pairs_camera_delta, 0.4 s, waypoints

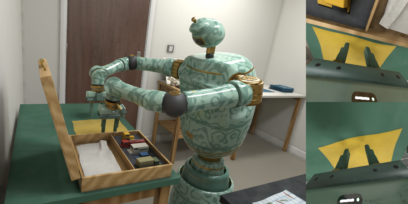R -295 64 1238, -5 99 12, 89 -1 45, 44. L -198 127 1058, -19 90 39, -89 2 -46, 44. Base. Camera 464, 12 -96 -26

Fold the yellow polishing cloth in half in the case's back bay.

R: position x=-3 y=+26 z=+8 rotation rx=-0.1 ry=-0.1 rz=+0.2 | L: position x=-2 y=+27 z=+8 rotation rx=-0.1 ry=+0.5 rz=+0.1 | base forward=+0 left=+0 turn_left=+0.0
